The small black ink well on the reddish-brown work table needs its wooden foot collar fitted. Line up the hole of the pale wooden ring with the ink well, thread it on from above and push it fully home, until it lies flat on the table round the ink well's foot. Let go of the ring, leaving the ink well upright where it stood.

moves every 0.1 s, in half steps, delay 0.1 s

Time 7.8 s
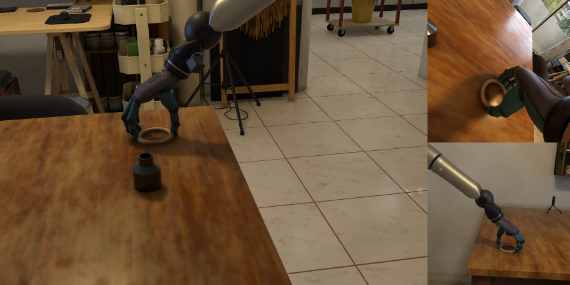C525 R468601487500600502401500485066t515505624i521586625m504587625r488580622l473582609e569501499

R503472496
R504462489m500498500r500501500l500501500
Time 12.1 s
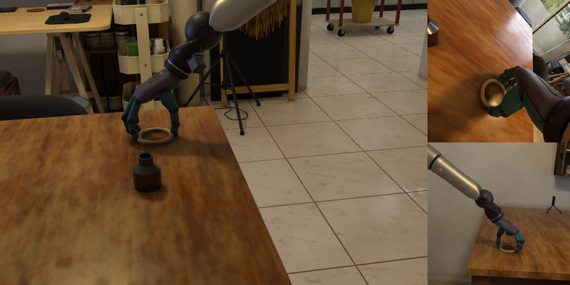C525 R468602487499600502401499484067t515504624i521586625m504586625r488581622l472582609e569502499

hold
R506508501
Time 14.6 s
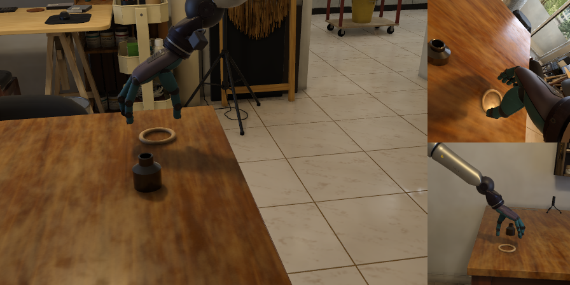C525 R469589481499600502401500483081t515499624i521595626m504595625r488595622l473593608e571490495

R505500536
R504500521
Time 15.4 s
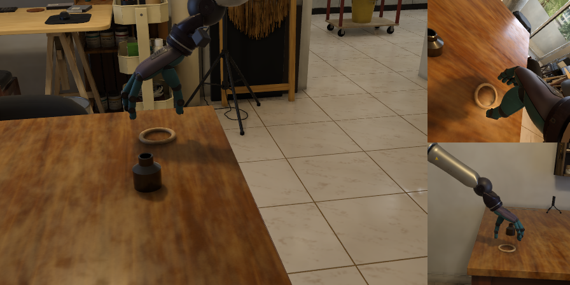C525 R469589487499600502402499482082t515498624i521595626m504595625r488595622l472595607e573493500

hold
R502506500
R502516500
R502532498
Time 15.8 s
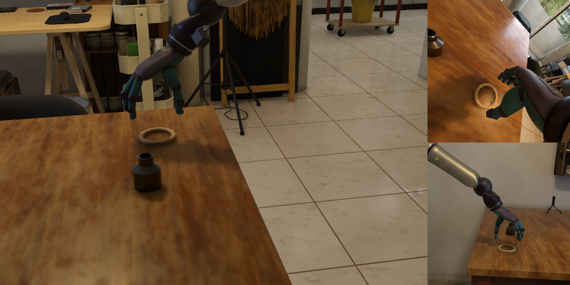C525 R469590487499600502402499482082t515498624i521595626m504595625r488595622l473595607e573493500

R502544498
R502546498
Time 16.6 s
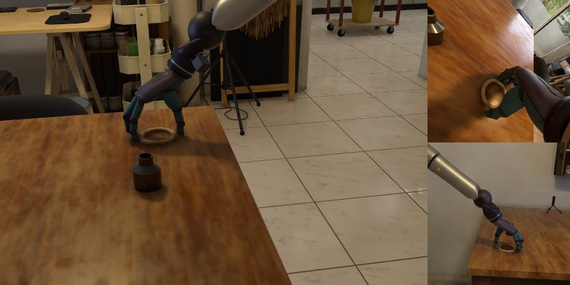C525 R469602487499600502402499482082t515498624i521595626m504595625r488595622l473595607e570501500

Rt500503500i500498500m500497500r500499500l500498501
Rt500513501i500489500m500488501r500489500l500488502
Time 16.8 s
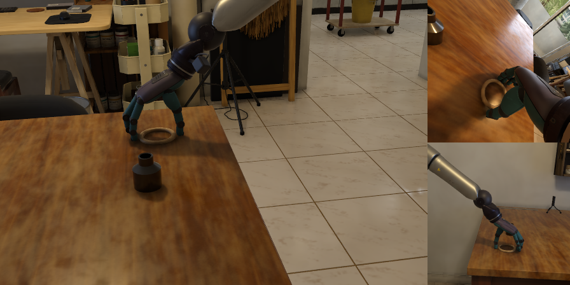C525 R469602487498600502402499482082t515497624i521595626m504594625r488595622l473595607e570501500

Ri500489500m499487501
Rt500514501i500489500r500489500l500494501
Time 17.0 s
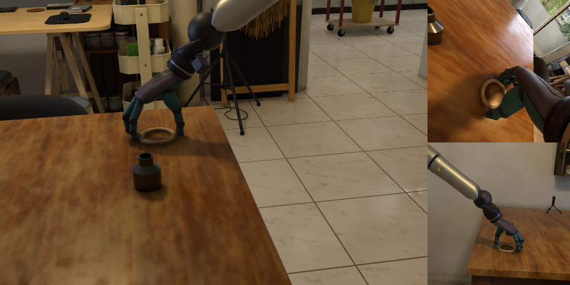C525 R469602487498600502402499482080t515498624i521593626m505593625r488592622l473590609e569501500

Rt500512500i500496500m500495500r500496500l500499500
Rt500508500i500495500m500495500r500497500
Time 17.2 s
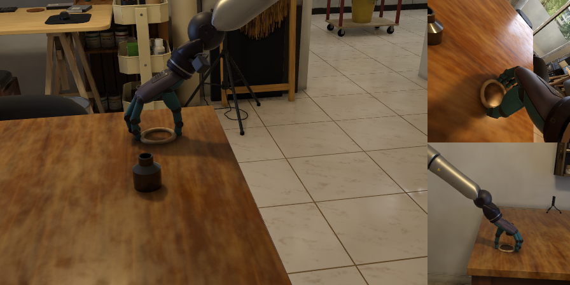C525 R469602487498600502402499482068t515502624i521585626m504585626r488583622l473584609e570501500

Rt500503501i500498500m500499500r500497500l500498500
hold
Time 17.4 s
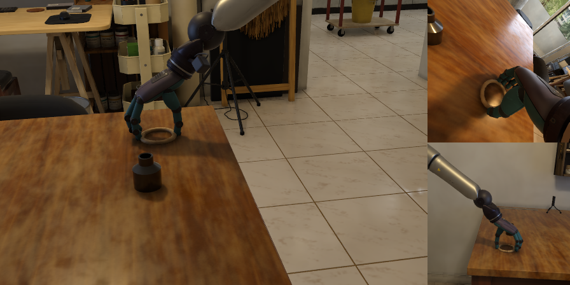C525 R469602487498600502402499482067t515502624i521584625m504585625r488582622l473583609e570501500

Rt500505501i500497500m500498500r500497500l500497500
Rt500505500
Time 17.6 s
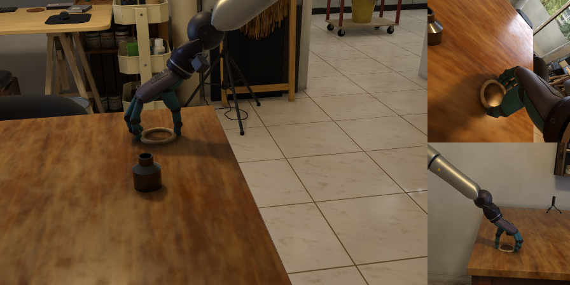C525 R469601487499600502402499482067t515502625i521584625m504585625r488580622l473582609e569501500

hold
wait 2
R508510500
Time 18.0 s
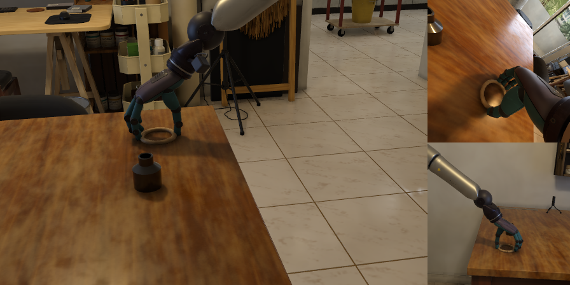C525 R469602487498600502402499482067t515502624i521584625m504585625r488578622l473580609e570501500

R508508500
R506506499
R506504499
hold
R506502499
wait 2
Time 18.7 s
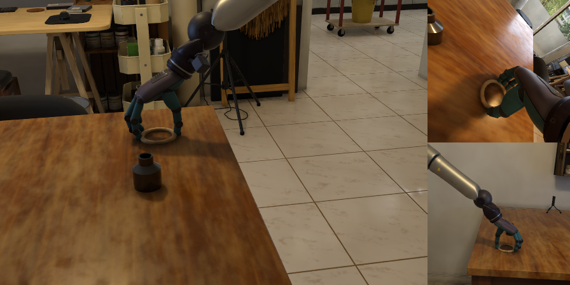C525 R469601487499600502402499482067t515503624i521584625m504585625r488578622l473580609e570501500

R506500501
hold
R506498501
Rt501504500m500497500
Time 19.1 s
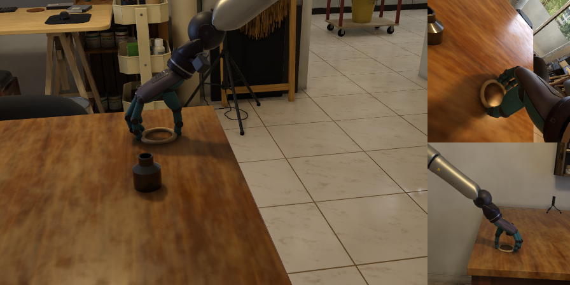C525 R469601487499600502402499482067t515503624i521584625m504585625r488578622l473580609e570501500

R504496501
hold
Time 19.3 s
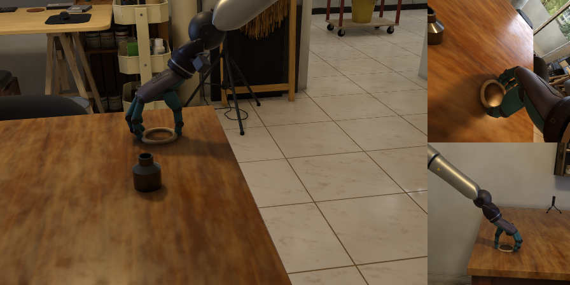C525 R469601487499600502402499481067t515503624i521584625m504585626r488578622l473580609e570500500

R502494500
R502492500
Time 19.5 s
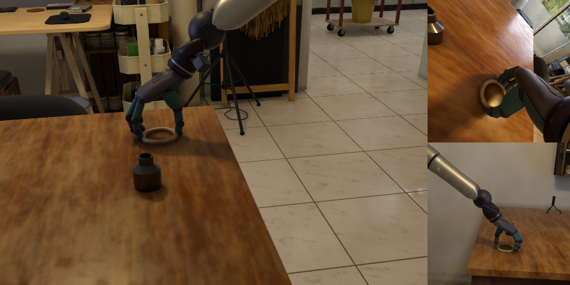C525 R469601487499600502402499482067t516502624i521584625m504584626r488578622l473580609e570500501

hold
hold
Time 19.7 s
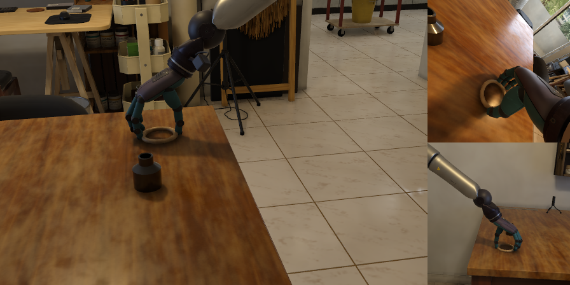C525 R469601487499600502402499482067t516502624i521584626m504584626r488578622l473580609e570500500

hold
R502492498
R502484498
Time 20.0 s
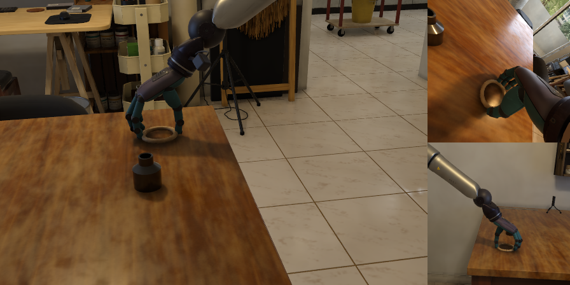C525 R469601487499600502402499482067t516502624i521584626m504584626r488578622l473580609e570500500

R504472493
R503462486
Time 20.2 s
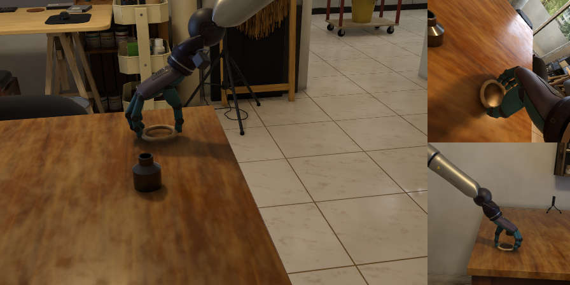C525 R469599487499600502402499482067t516502624i521584626m504584626r488578622l473580609e570499500

R503456474
R504452460
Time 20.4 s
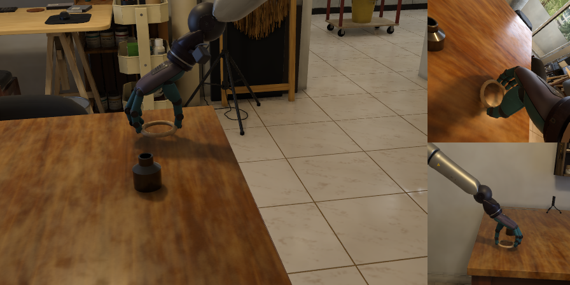C525 R469596485499600502402499482067t516502624i521584626m504584626r488578622l473580609e571497500

R505452442
R505454425
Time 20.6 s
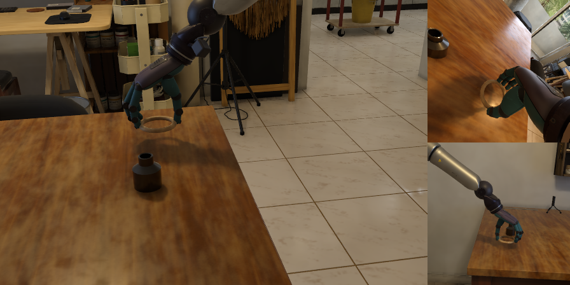C525 R469592482499600502402499482067t516502624i521584626m504584626r488578622l473580609e571493498

R505460413
R506468407
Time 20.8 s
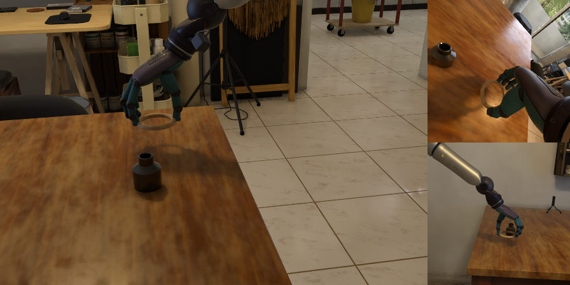C525 R470588475499600502402499482067t516502624i521584626m504584626r488578622l473580609e570489494

R505474403
R505480403
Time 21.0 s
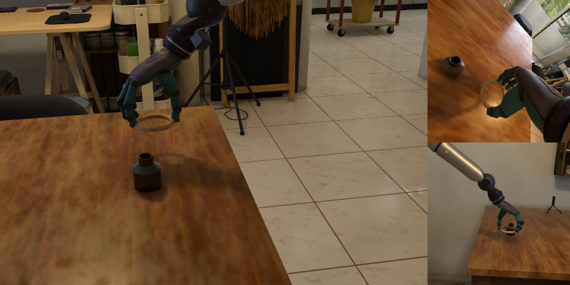C525 R470586467499600502402499482067t516502624i521584626m504584626r488578622l473580609e569484488

R505488401t499505501
R507492404
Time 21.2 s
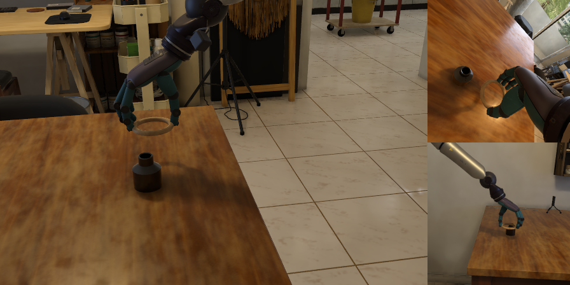C525 R470584458499600502402499482067t516502624i521584626m504584626r488578622l473580609e568481481

R505498411
R505502422
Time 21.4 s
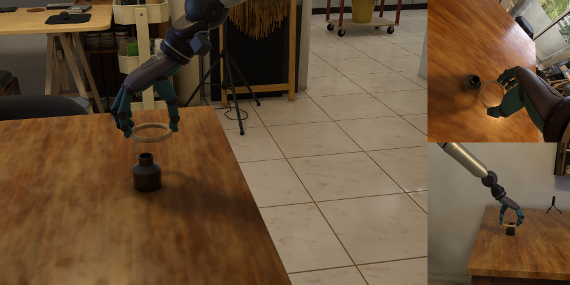C525 R470584449499600502402499482067t515502625i521584626m504584626r488578622l473580609e566479474

R505506436
R505506446
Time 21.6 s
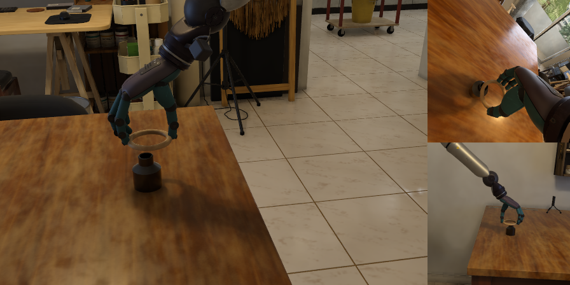C525 R470584443499600502402499482066t515502625i521584626m504584626r488578622l473580609e565478468

R504506460
R504506472
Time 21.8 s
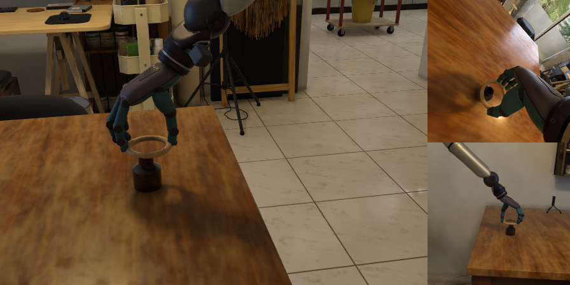C525 R470585437499600502402499482066t515503625i521584626m504584626r488578622l473580609e564477462

R503502484r500503500l500503500
Ri500499500
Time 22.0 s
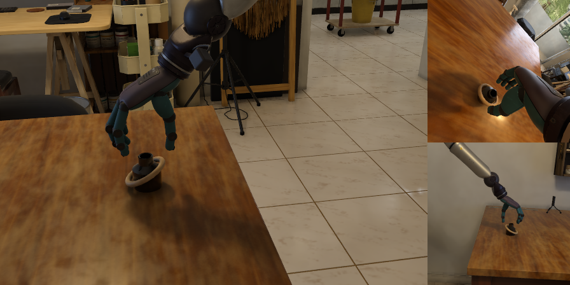C525 R471586436499600502402499481060t515506625i521582625m504582626r488578622l473580609e564477461

R502498498t500501499i500499500m500498500
Rt500498500m500499500
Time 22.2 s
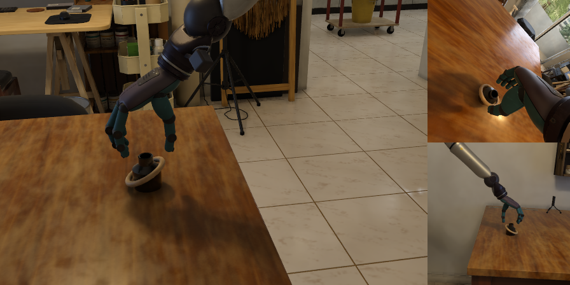C525 R471586435499600502402499482058t515507625i521581626m504581626r488581622l473583609e564477460

Rt500501500i500497500m500498500
Rt500504500i500499500m500499500
Rt500503500
Rt500503500i500501500
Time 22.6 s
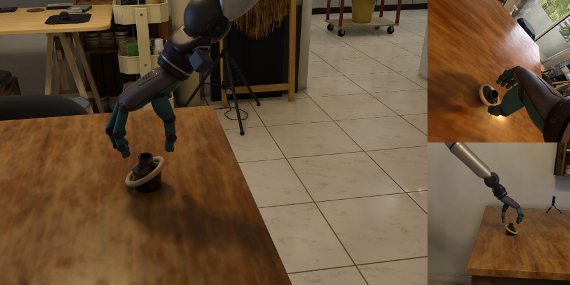C525 R470586435499600502402499482057t515508625i521579626m504580626r488581622l473583609e564478460

Rt500504500
R502498500500500498500t500491500i500513500m500512500r500512500l500512498
R500498502499500496500
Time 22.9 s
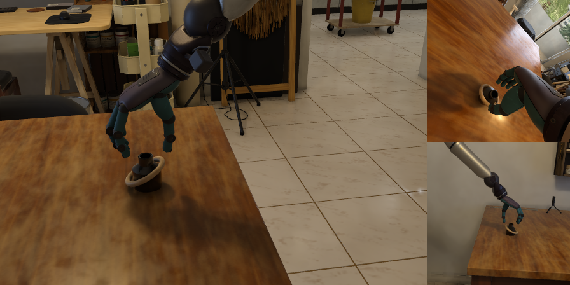C525 R470586435499600502402499482054t515511625i521580626m504580626r488581622l473583609e564478460

R496496501500500490500t500491499l500508498
R491498502499500484500
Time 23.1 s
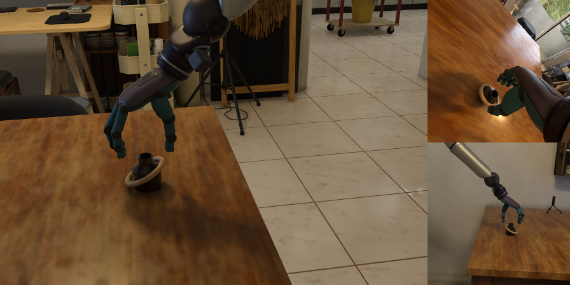C525 R470586435501600502402501482073t515503625i521591626m504591626r488592622l472594607e563479461

R487498502499500475500
R483502503498498467500
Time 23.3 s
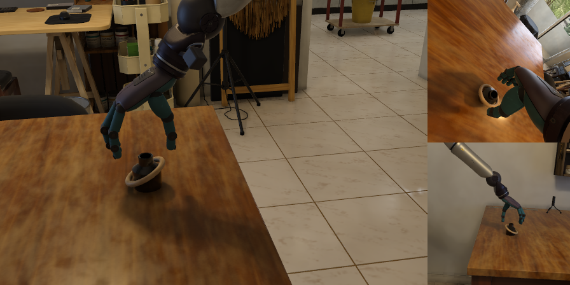C525 R470586435504600502402505482076t515501624i521592626m504592626r488593622l472595607e563480462

R481504504499498463500
R481508504500498459500
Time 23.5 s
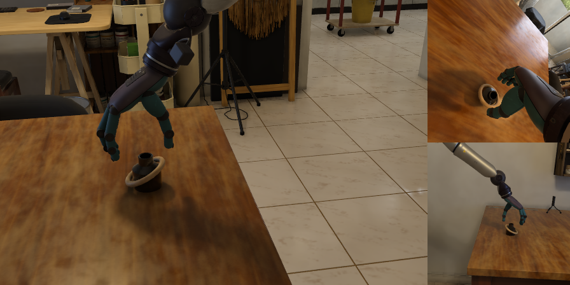C525 R468586436513599501403513481076t515501624i521593626m504592626r488593622l472594607e561484464

R485508503500498461500
R487508502499498465500
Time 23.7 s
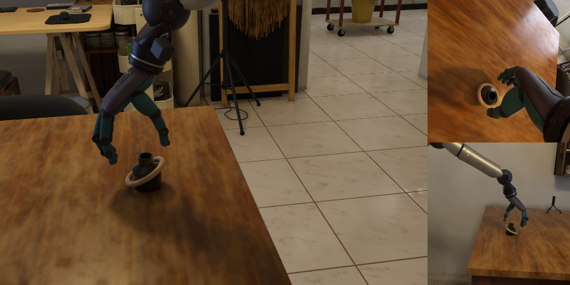C525 R466587436528596501406528481076t515501624i521593626m504592626r488593622l472595607e555496463

R493508503499498473500
R496506501498500481500
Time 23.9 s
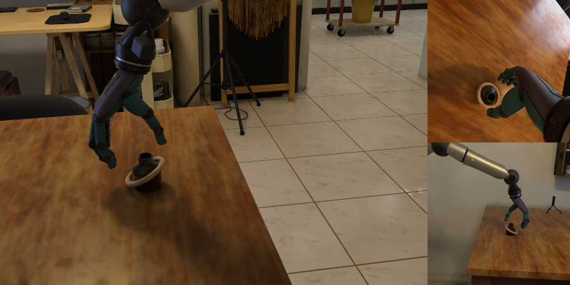C525 R466587436536593501409536480076t515501624i521593626m504592626r488593622l472594607e554500462

R500504502498500487500
hold
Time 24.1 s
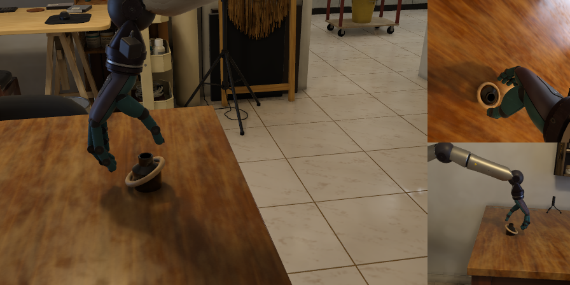C525 R465588436542591501411542479076t515501624i521593626m504592626r488593622l472595607e552506459

hold
hold
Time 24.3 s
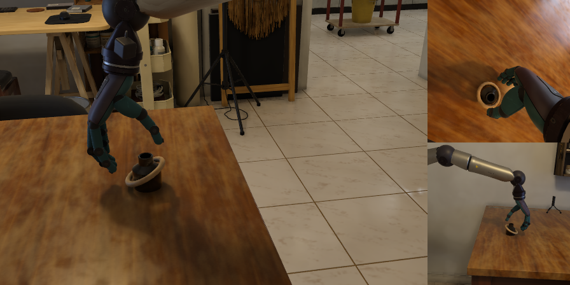C525 R465589437545589500413544479076t515501624i521593626m504592626r488593622l472595607e551509458

hold
R506506499
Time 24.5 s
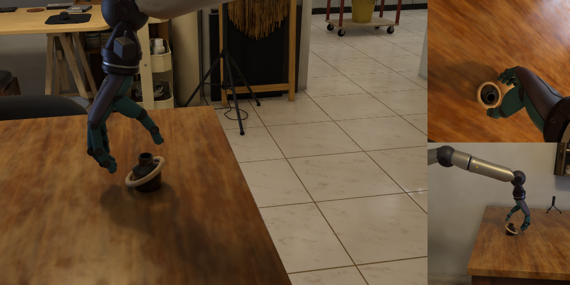C525 R465589436545589500413544479076t515501624i521593626m504592626r488593622l472595607e551510458

R508516500
R512526500
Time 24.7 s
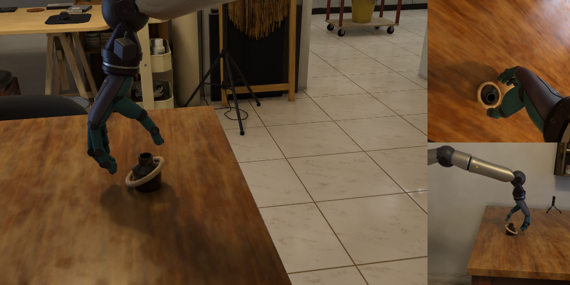C525 R465589436545589500413544479076t515501624i521593626m504592626r488593622l472595607e551510458

R516530501
R516528501
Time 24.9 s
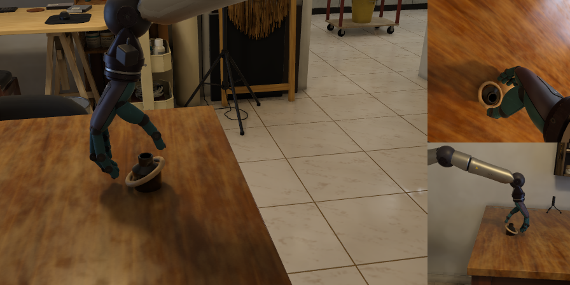C525 R466593436545589500413544479076t515501624i521593626m504592626r488593622l472595607e551510459

R514522501
R512516500
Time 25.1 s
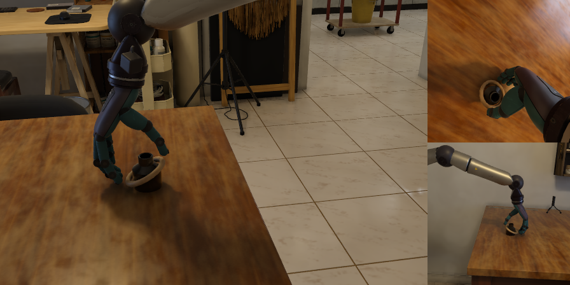C525 R467594436545589500413544479076t515501624i521593626m504592626r488593622l472595607e551509459

R508510500
hold
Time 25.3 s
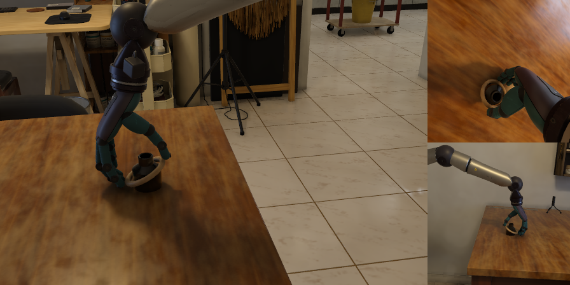C525 R468596436545589500413544479076t515501624i521593626m504592626r488593622l472595607e551509460

R504500501
hold
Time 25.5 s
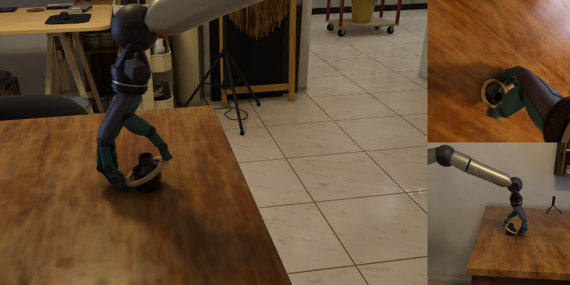C525 R468596436545589500413544479076t515501624i521593626m504592626r488593622l472595607e551509460

Rt500512500i500489500m500488500r500489500l500489502
hold
R504498501t500503500i500501500m500499500r500495499l500496501
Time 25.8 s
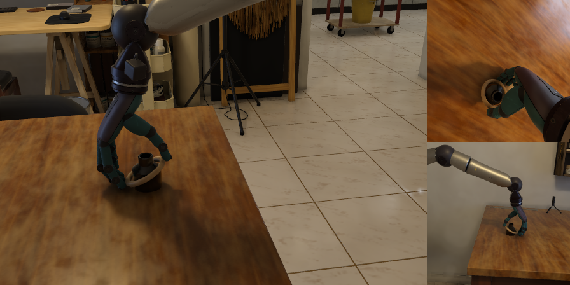C525 R468596436545589500413544479071t515503624i521590626m504589626r488590622l472591608e551509460

Rt500503500i500503500m500503499
Rr500502500
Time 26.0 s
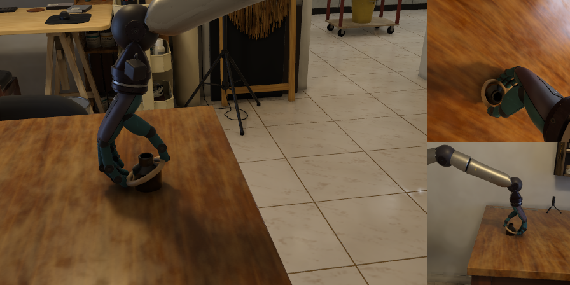C525 R468597436545589500413544479068t515504624i521588626m504587626r488584622l472586609e551509460

Rt500506501i500498500m500499500r500499500l500498500
Rt500505500l500498500
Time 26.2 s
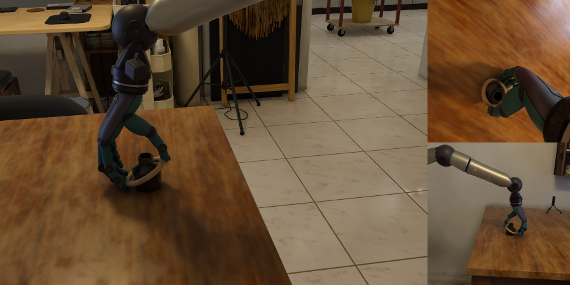C525 R468596436545589500413544479069t515505624i521589626m504589625r488585621l472587609e552509460

hold
hold
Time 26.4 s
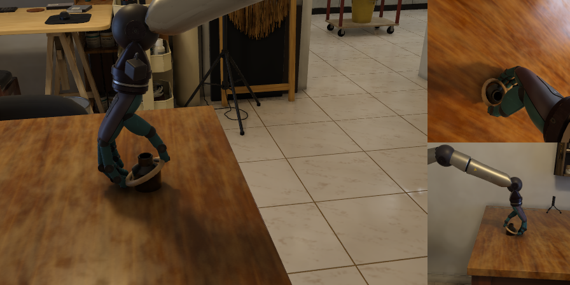C525 R468596436545589500413544479068t515506625i521589626m504589625r488584621l472585609e551509460

R504496501501500506500
R506492499501500515500
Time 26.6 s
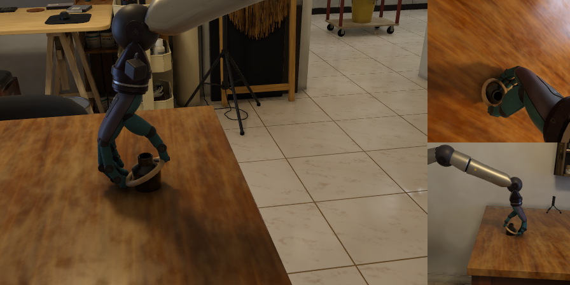C525 R468596436545589500413544479067t515506624i521589626m504589626r488584621l472585609e551509460

R508486500504500523500
R510484500504500529500
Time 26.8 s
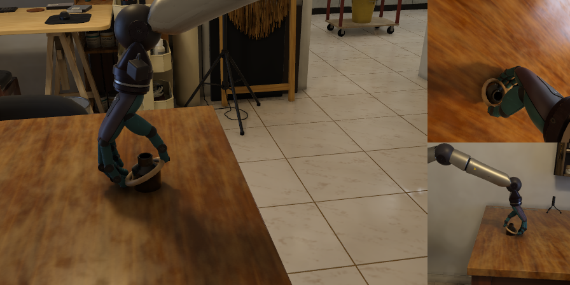C525 R468596436542591501411541480067t515506624i521589626m504589626r488584621l472585609e552506461

R510480500504500533500
R512480500503500537500
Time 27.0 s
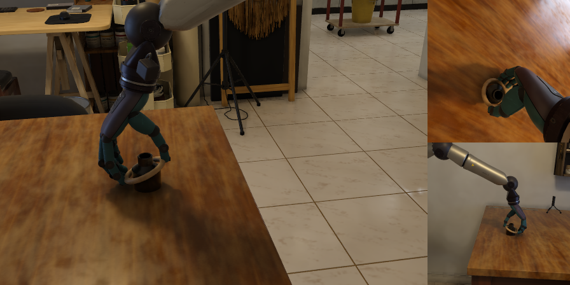C525 R469595436532595502407532480067t515506624i521589626m504589626r488584621l472585609e555496464

R513480498502500539500
R515482499504500540500
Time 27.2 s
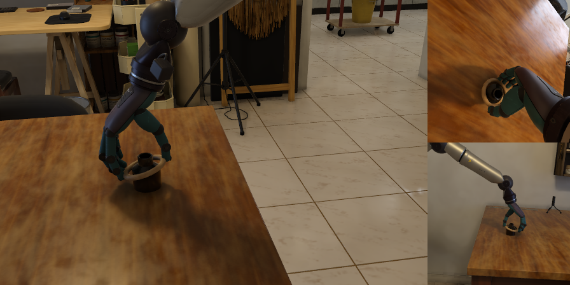C525 R469594436524597503405524480067t515506624i521589626m504589626r488584621l472585609e557493464

R515482499503500537500
R513482498504500531500
